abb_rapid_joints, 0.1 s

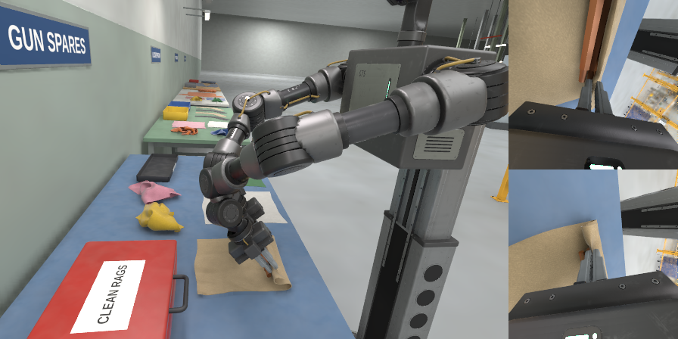R joints 73 -3 -121 61 -71 36 66, 378 -56 841, -64 2 -77, -77 3 64, 2. L joints 73 0 -121 62 -75 34 58, 386 96 841, -64 2 -77, -77 3 64, 8. Torso joints 846. Base. Camera 587 791 1351, -18 -93 -32, -98 17 7
T_ROB_R: MoveAbsJ [73.0,-3.3,-120.9,61.2,-71.2,35.8,66.1], vmax, fine, tool0;
T_ROB_R: g_MoveTo 2.1;
T_ROB_L: MoveAbsJ [73.2,-0.3,-121.0,61.5,-75.0,34.2,58.0], vmax, fine, tool0;
T_ROB_L: g_MoveTo 7.6;
Set_torso [845.8];
Set_base [0.0,0.0,0.0];

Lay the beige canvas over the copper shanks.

T_ROB_R: MoveAbsJ [73.0,-3.4,-120.9,61.1,-71.2,35.8,66.0], vmax, fine, tool0;
T_ROB_R: g_MoveTo 0.0;
T_ROB_L: MoveAbsJ [73.2,-0.3,-121.0,61.6,-75.0,34.1,58.0], vmax, fine, tool0;
T_ROB_L: g_MoveTo 5.9;
Set_base [0.1,0.0,0.0];
